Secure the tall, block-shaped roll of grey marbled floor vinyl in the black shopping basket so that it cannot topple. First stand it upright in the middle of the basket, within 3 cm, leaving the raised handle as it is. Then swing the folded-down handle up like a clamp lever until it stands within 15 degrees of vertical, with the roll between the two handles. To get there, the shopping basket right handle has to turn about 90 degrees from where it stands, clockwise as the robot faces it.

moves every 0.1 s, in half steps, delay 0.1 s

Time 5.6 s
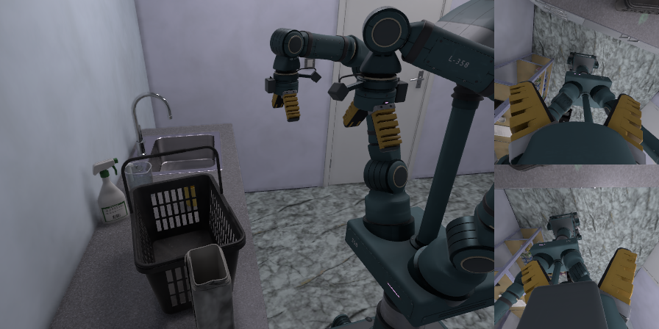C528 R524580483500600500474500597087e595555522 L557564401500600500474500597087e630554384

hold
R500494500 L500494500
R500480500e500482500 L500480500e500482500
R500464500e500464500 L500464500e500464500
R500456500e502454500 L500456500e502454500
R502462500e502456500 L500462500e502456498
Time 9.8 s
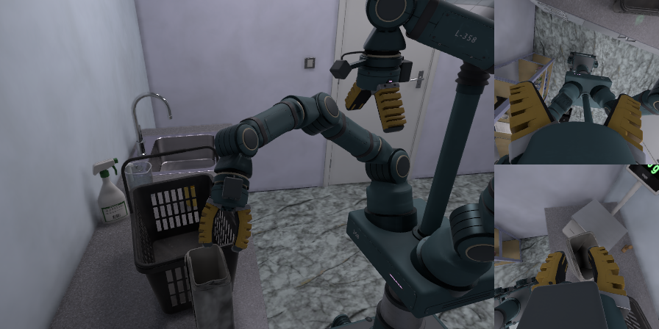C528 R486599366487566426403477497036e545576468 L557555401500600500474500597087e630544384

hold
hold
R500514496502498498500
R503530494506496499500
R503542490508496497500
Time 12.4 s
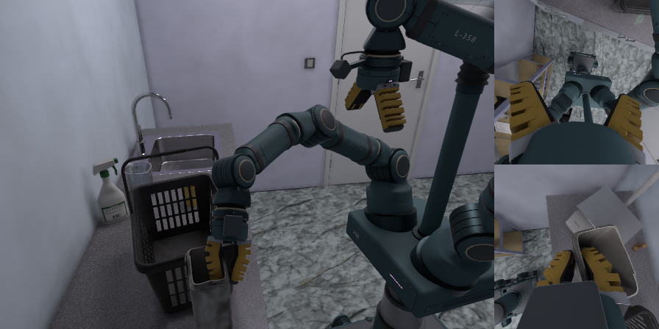C528 R487614363492572431402481491006e542583463 L557555401500600500474500597087e630544384

R513424526496514501500
R518422536496518501500
R517434540496520501500
R514452534496516501500
R511468526498512502500
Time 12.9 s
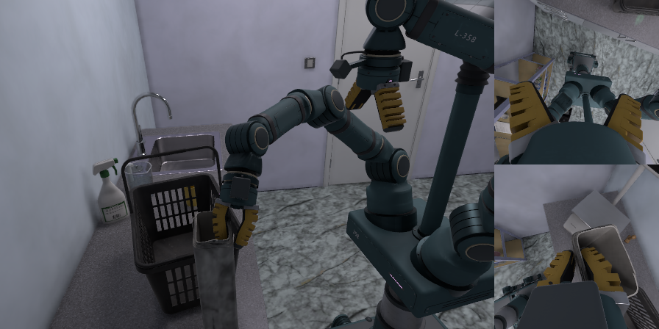C528 R490598370483570430402481506005e549571470 L557555401500600500474500597087e630544384

R506482513
R503490504500502502500
hold
hold
R506482515498508502500
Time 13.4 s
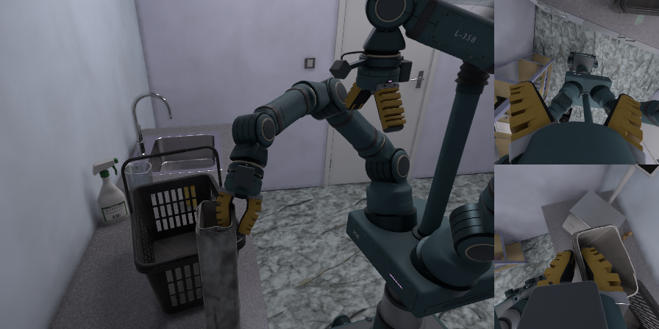C528 R491595372480569431402481510005e552567474 L557555401500600500474500597087e630544384

R513464528498514502500
R517438544496520501500
R516422552496524501500
R509406554494524503500
R500398548494522503500
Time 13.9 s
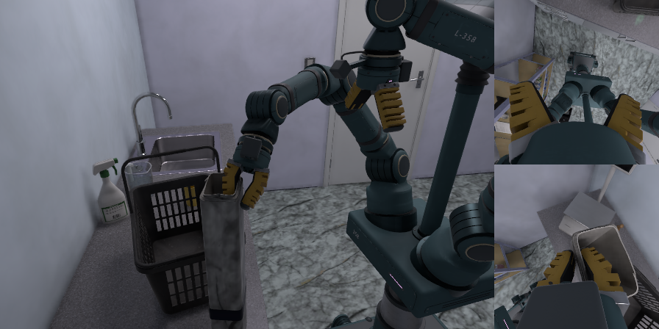C528 R494582381469567433405482525005e559559480 L557555401500600500474500597087e630544384

R488396545494518503500
R480392546494518503500
R475398553494520503500
R472404561494522503500
R471422575496528503500
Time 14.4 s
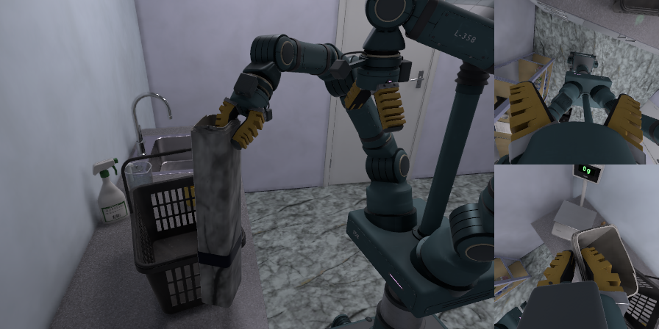C528 R490557394457565437411483543005e565554483 L557555401500600500474500597087e630544384

R467438585498534504500
R460456596500540504500
R455474599500540504500
R448496598502538500500
R440512593504536499500
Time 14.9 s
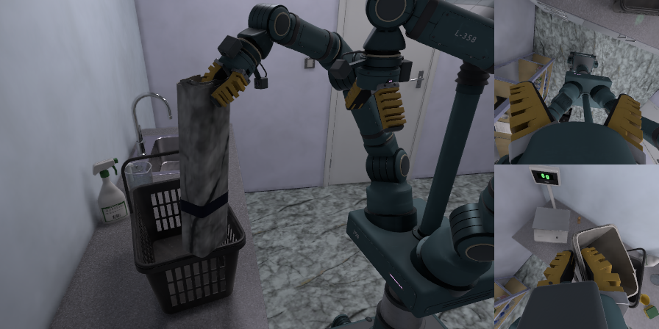C528 R480545417439563452429483568005e569552487 L557555401500600500474500597087e630544384

R433534584504534499500
R433548572504530500500
R434564558504526499500
R436576546506524497500
R440588531504522497500
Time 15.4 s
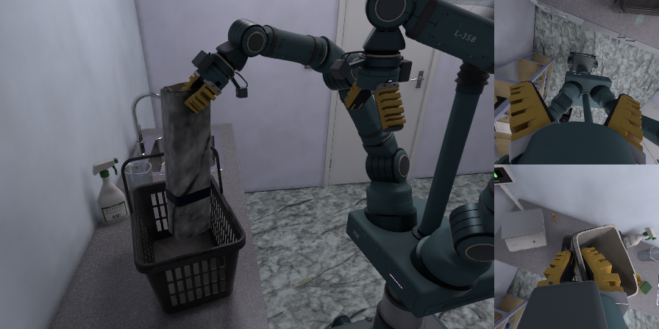C528 R463557436430566472449482584005e566553491 L557555402500600500474500597087e630544384

R447592524504520497500
R452596526504522497500
R460594533505522495500
R464596544505524495500
R468596548504524497500
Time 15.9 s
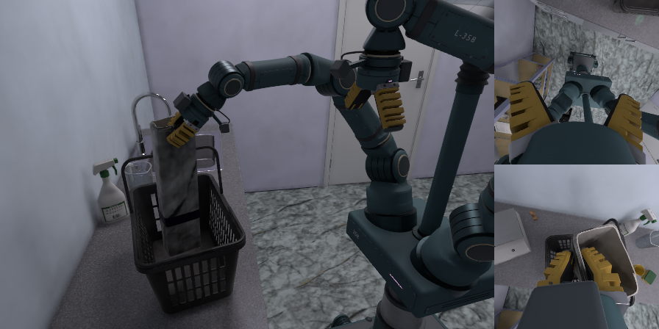C528 R450582444428569487466481592005e560557489 L557555401500600500474500597087e630544384

R474594549504524497500
R482594546504522497500
R490586535502516496500
R495572524502510498500
R499554512
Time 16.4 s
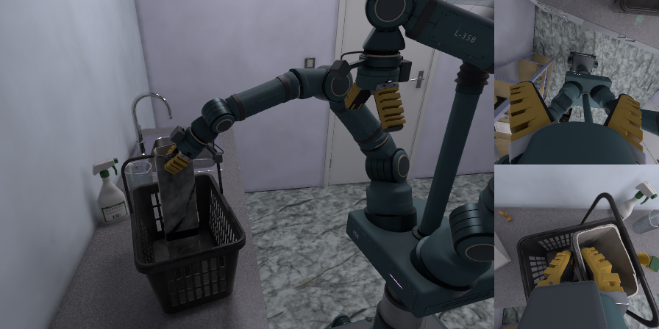C528 R444606455428570501482481596005e557560486 L557555401500600500474500597087e630544384

R501532504502502498500
R502522502
R502518502
R502510500502500498500
hold
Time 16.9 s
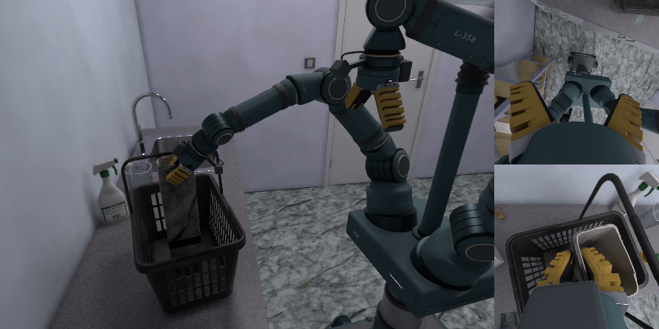C528 R443614456429570502483480597006e555561485 L557555402500600500474500597087e630544384

hold
hold
R500508502500500498524
hold
hold
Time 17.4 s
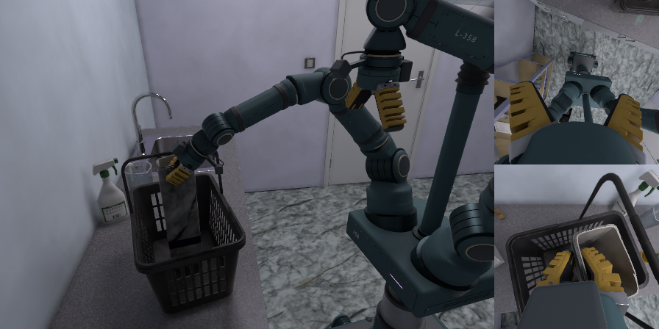C528 R444614456429570502483481597006e555561485 L557555401500600500474500597087e630544384

hold
R502504498
R506486501
R508466501
R512444503
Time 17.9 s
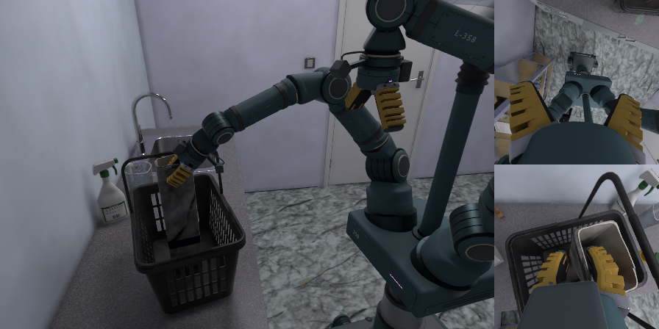C528 R444612456429571502483480597032e555561485 L557555401500600500474500597087e630544384

R518438502500500498500
R528444487501500492500
R540460469500500486500
R555478444500498480500
R567494428501496474500
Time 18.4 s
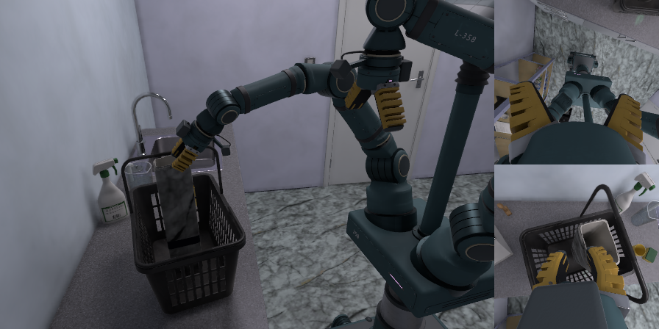C528 R451600453434575502482481597032e559558487 L557555402500600500474500597087e630544384

R575508419502496468500
R572520420500496466500
R566538425500496464500
R558556437500496464500
R547578449500496464500
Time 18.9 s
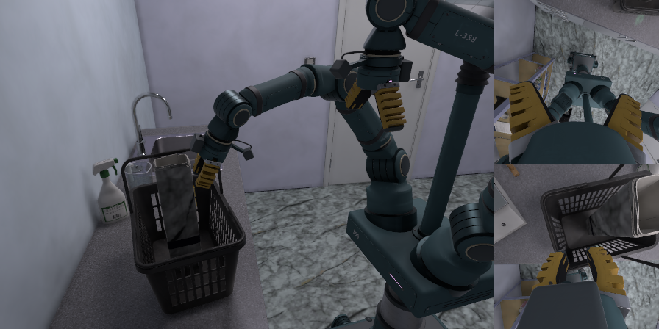C528 R469604433458591501474487596032e560558481 L557555402500600500474500597087e630544384

R537590460500494464500
R528600469500496464500
R523602475500496468500
R519596480499496472500
R518584482499496474500
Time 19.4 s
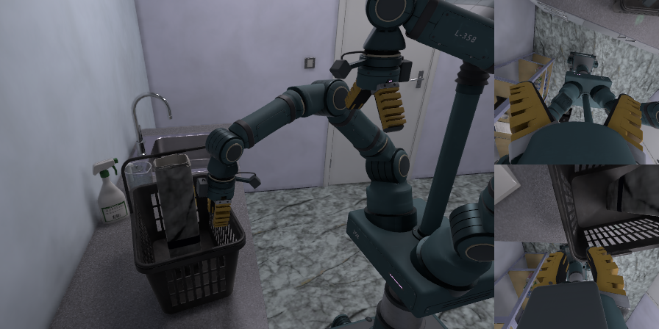C528 R478628424487599500467495594032e552566474 L557555401500600500474500597087e630544384

R514564488500498480500
R509544491500498486500
R505524495
hold
hold
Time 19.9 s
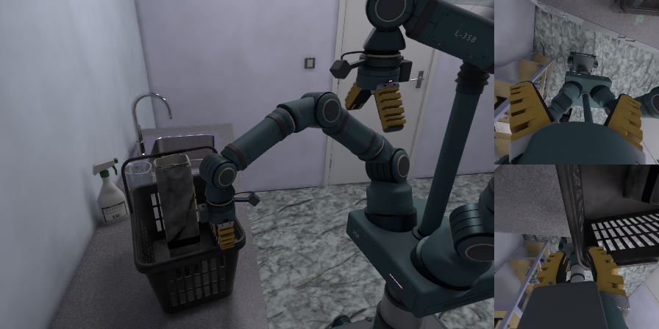C528 R480641421500600500465500594032e546574471 L557555401500600500474500597087e630544384

hold
R500516500500500500481
R500532500
R500540500
R500534500
R500520500
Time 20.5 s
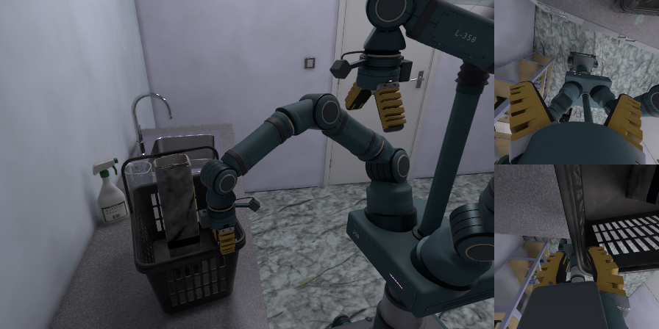C528 R480646421500600500465500594029e545575470 L557555401500600500474500597087e630544384

hold
hold
hold
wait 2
R502502498500500500493
hold
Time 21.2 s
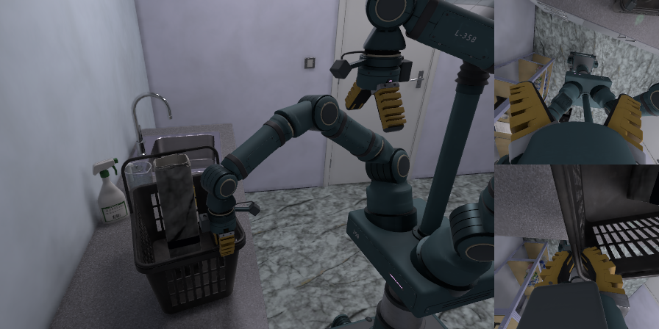C528 R480648421500600500465500594014e545575470 L557555402500600500474500597087e630544384

hold
hold
hold
hold
hold
